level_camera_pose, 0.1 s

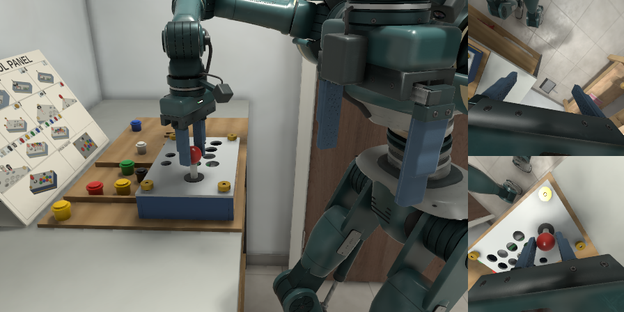R -83 284 622, 0 100 0, -46 0 -89, 40. L 119 146 303, 0 100 0, 32 0 -95, 110. Base. Camera 401, -1 42 91, 100 1 0
R479571406500600500454500411040 L530536326500600500532500405110 B500500500

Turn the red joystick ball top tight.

R479571406501600500501500400040
